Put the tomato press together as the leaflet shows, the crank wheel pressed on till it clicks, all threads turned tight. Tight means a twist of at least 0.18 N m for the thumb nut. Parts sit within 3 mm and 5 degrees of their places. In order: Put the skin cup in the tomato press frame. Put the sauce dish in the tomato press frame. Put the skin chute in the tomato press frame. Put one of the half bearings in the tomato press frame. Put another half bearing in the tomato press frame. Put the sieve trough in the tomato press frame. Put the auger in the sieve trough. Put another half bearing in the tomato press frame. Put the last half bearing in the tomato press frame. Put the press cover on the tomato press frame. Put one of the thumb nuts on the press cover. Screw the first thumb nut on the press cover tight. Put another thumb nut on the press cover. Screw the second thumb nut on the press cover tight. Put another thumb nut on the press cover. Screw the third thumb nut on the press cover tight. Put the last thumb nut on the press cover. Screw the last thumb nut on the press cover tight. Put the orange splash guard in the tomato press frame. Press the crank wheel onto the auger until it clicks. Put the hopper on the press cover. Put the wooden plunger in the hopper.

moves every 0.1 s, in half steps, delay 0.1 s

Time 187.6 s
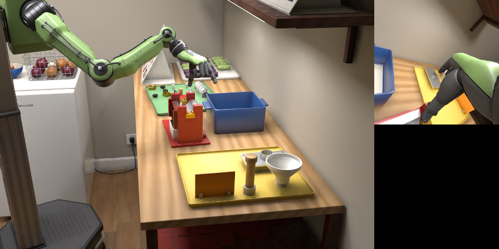C525 R513634643517598486585478453069t515489623i515603624m506544574r490540566e420623637

R488476600510482518500
R491504574506486513500
R494534543505492509500
R499534517501496504500
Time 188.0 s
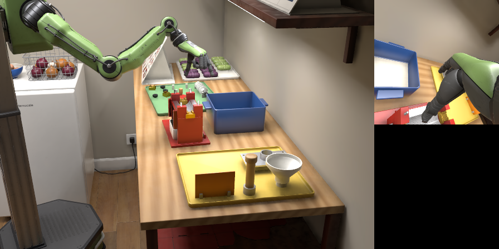C525 R510634659508599492591489460069t515489623i515603624m506544574r490540566e423624648

hold
R501502502
hold
hold
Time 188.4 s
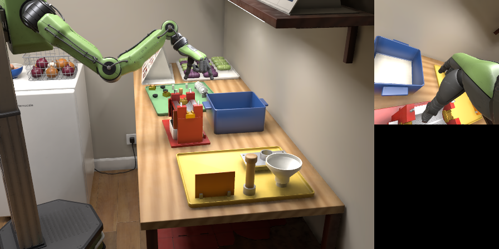C525 R511636660508599492592490461069t515489623i515603624m506544574r490540566e423625648

hold
B500500503
B500500512
B500500526
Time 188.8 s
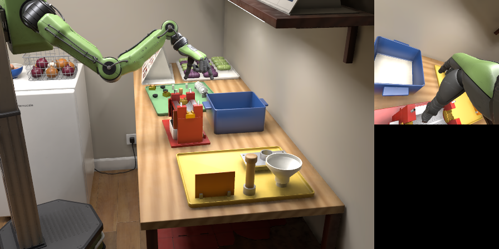C525 R511636662508599492592490462069t515489623i515603624m506544574r490540566e423625650

R499498504500500500500 B500500541
B500500553
R499500504 B500500562
B500500570
